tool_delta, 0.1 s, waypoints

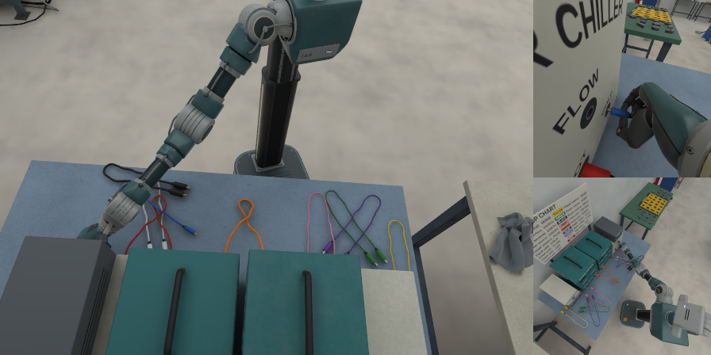R -435 1066 288, -3 87 -48, -100 0 8, 1, tips 14 35 105, 18 58 108, 7 46 63, -10 43 56, -22 42 51. Base. Camera 1108, 7 87 49, 100 -8 0

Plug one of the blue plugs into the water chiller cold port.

R506498503501500498499t506518490i504481487m500499501r500500500l500500500 B500500500
